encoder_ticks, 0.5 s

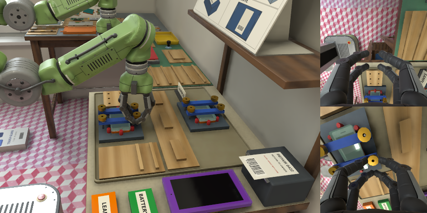R joints -5 16 27 75 108 161 129, 555 -156 64, 0 -1 -100, 96 -27 0, 20, tips 18 -19 146, 18 17 146, -18 6 147, -18 -5 147. L joints 3 -16 86 44 118 150 -66, 500 217 121, 0 0 -100, 100 -4 0, 21, tips 19 19 147, 18 -18 146, -18 -18 146, -18 18 146. Torso joints 685. Base. Camera 461 -825 512, 21 83 -52, 98 -21 5
1988,2231,2350,2900,3273,3884,3517,20,18,-19,146,18,17,146,-18,6,147,-18,-5,147,2078,1864,3024,2551,3396,3751,1292,21,19,19,147,18,-18,146,-18,-18,146,-18,18,146,685,0,0,2048

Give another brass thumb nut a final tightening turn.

1988,2229,2362,2892,3266,3894,3507,37,18,-28,146,18,26,146,-18,20,146,-18,-19,147,2078,1864,3024,2551,3396,3751,1292,21,19,19,147,18,-18,146,-18,-18,146,-18,18,146,685,0,0,2048
